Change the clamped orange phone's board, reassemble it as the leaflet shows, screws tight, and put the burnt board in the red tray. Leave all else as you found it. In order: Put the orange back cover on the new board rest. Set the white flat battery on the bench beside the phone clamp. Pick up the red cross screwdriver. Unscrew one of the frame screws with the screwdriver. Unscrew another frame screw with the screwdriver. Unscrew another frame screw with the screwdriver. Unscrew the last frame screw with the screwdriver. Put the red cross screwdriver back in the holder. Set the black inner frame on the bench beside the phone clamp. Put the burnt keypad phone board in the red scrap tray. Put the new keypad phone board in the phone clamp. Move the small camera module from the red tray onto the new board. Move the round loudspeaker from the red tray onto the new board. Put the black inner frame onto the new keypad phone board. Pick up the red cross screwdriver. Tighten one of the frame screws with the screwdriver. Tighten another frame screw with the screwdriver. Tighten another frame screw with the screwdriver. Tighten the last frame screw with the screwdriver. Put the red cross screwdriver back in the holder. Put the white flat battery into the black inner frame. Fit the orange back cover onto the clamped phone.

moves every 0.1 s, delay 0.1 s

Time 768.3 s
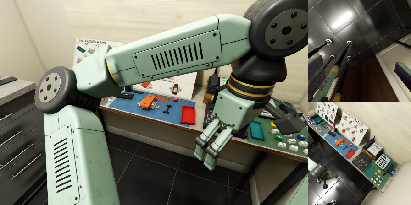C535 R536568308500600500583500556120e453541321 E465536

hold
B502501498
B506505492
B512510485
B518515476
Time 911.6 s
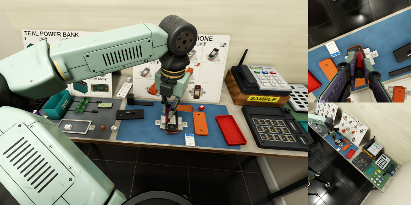C545 R510593339500600500407500538012e429542299 E504545

R501503499500440500500e500501501
R501503499499439499500e499505502
R501503500499439499500e499504502
R501503500499439499500e500502501
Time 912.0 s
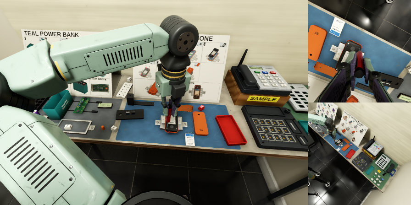C545 R510593339500600501410500456012e429542299 E504545

R501502500500443499500e500499499
R501500500500465499500e499504502
R501498500500486499500e500508505
R501497500
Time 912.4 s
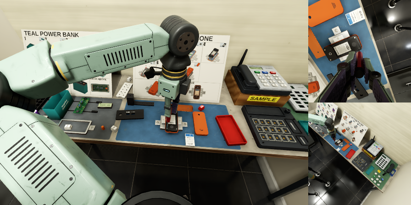C545 R510593338500600501455500411012e429543299 E504545

R500497500500503499500
R499498500500523500500
R499500500500545500500e500516509
R500501500500556501500
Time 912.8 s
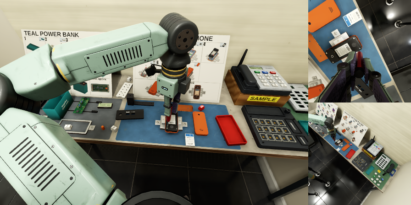C545 R510592338501600501437501422012e429546301 E504545

R500500500500559501500e500509506
R500500500500560500500e500502501
R499500500500560500500e500501500
R499500500500558500500e500499499
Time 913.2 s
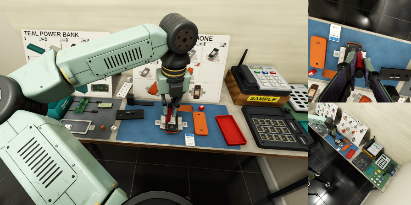C545 R510592338500600500400500497012e429550304 E504545

R499500500500559500500e500500500
R500500500500560500500e500500500
R500500501500560500500e500497499
R500500501500559500500e501500501
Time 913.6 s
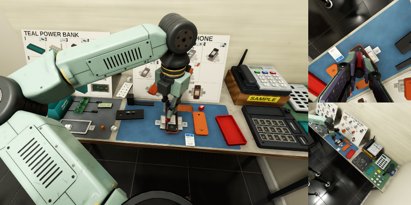C545 R510592339500600500440500580012e429550303 E504545

R500500501500560500500e500501501
R500500501500560500500e500498499
R500500500500560500500e501501501
R500500500500559500500e500500500
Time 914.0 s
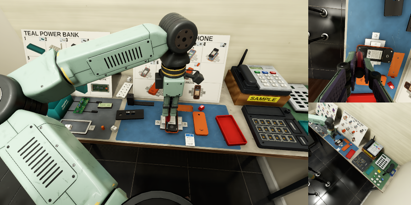C545 R510592339500600500510500600012e429550304 E504545

R501500501500560500500e500502502
R501499500500559500500e501500502
R501500500500559500500e500497499
R500500500500559500500e500500500
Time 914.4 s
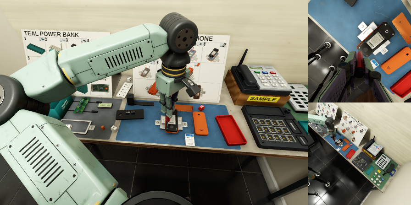C545 R510592339500600500582500557012e429551304 E504545

R500500500500559500500e500501500
R501500500500560500500e500501501
R501500500500555500500e500500501
R500501499500535500500
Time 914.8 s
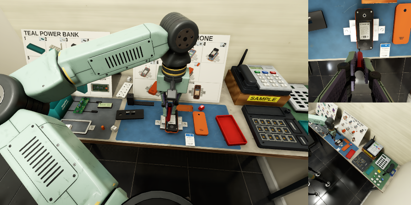C545 R510592339500600500595500468012e429551305 E504545

R500502500500515500500
R500504500
R500505500
hold
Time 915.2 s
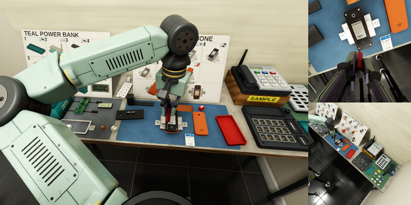C545 R510593339500600500590500456012e429552305 E504545

R500503500500500500500
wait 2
R500503500500476500500e500488493
R500503500500452500500
R500503500500440500500
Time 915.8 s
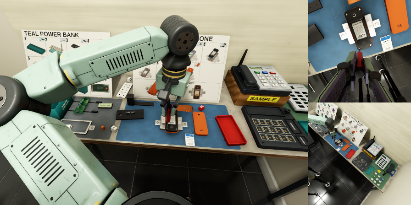C545 R510593339500600500597500476012e429547303 E504545

R499503500500440500500e501484491
R499503500500439500500e500495496
R499503500499440500500e499499498
R499503500499439500500e498501499
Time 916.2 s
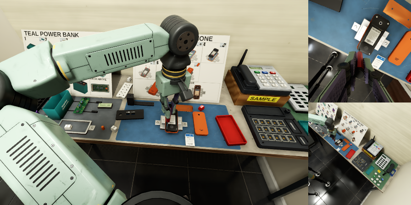C545 R510593339500600500588500547012e429543300 E504545

R499503500499440500500e499500499
R499503499500440500500e499500499
R499503499500440500500e499501499
R500503499499440500500e499499499
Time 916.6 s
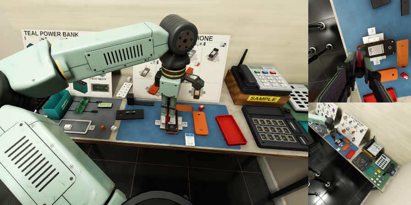C545 R510593339500600501511499599012e429543299 E504545

R500503499499439499500e499501499
R500503499499440500500e499505502
R500503499499439500500e498501499
R500503499499440499500e499500499
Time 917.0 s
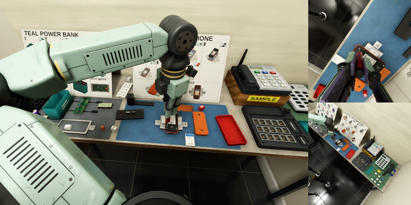C545 R510593339500600501440499580012e429543299 E504545

R500503499500439499500e499502500
R501503499500439500500e500502501
R501503499499439500500e500503502
R501503499499440499500e500505503
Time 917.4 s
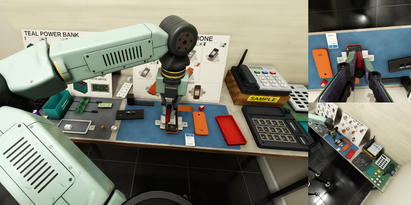C545 R510593339500600501400500506012e429542299 E504545

R501503500499440499500e499499499
R501503500499440499500e500500500
R501503500500444499500e500501500
R501501500500463500500e499502501
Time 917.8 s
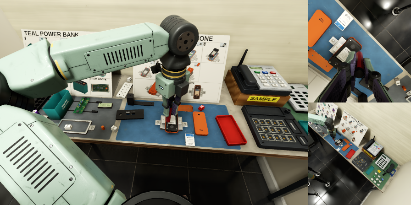C545 R510593339500600500437500423012e429542299 E504545

R501498500
R501497500499497499500
R500497500500503499500
R499498500500523500500
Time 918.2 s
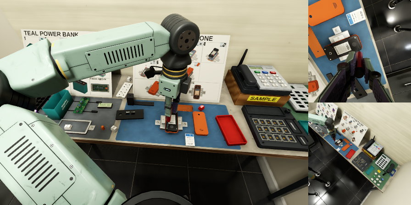C545 R510592338500600500455500411012e429542299 E504545

R499499500500545500500
R500500500500557500500
R500501500500559500500e500516509
R500501500500559501500e500501501
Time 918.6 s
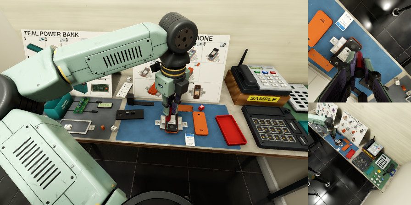C545 R510592338501600500416501446012e429550303 E504545

R499500500500559501500e500501501
R499500500500559500500e499500499
R499500501500560499500e499497497
R500500500500559500500e499501500
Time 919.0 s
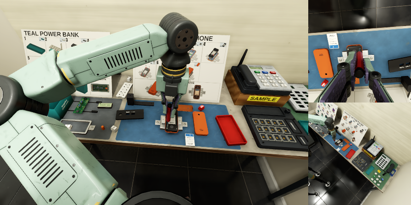C545 R510592338500600500407500538012e429550303 E504545

R500499500500560500500e500500500
R500500501500559500500e500498499
R500500501500559500500e500499500
R500500501500560500500e499500500
